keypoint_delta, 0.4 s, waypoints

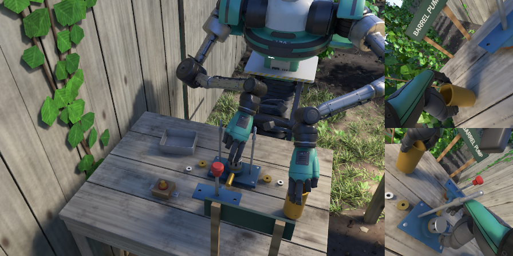R 124 731 790, -19 98 7, -35 0 -94, 58, tips 15 10 124, 23 83 125, 6 84 125, -10 40 66, -21 39 60. L 282 727 610, 18 98 -6, 36 -1 93, 49, tips 15 -14 124, 24 -78 125, 6 -78 126, -11 -43 56, -22 -41 51. Base. Camera 833, -2 62 78, 100 3 0

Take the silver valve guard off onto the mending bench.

R498534501502501505499501496t500500500i500500500m500499500r499500500l500500500 L500497501494500486504500513t502465490i498519496m500519495r500500500l501500500 B500500500
